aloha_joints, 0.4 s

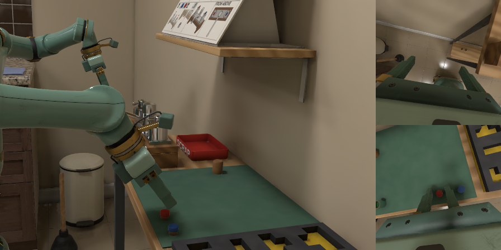R joints 124 95 -123 118 -130 57 16, 495 -465 46, 58 0 -82, 0 -100 0, 31. L joints 72 68 -48 129 113 -117 -87, 473 308 120, 34 0 -94, 0 -100 0, 110. Torso joints 228. Base. Camera 298 -1183 385, 30 92 -25, 95 -30 4
[1.261, 1.193, -0.833, 2.257, 1.967, -2.049, -1.522, 1.00, 2.172, 1.655, -2.146, 2.054, -2.271, 1.003, 0.286, 0.28, 0.228, 0.000, 0.000, 0.000]

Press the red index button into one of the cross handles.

[1.261, 1.193, -0.833, 2.257, 1.967, -2.050, -1.522, 1.00, 2.134, 1.635, -2.179, 2.044, -2.302, 0.933, 0.353, 0.28, 0.228, 0.000, 0.000, 0.000]
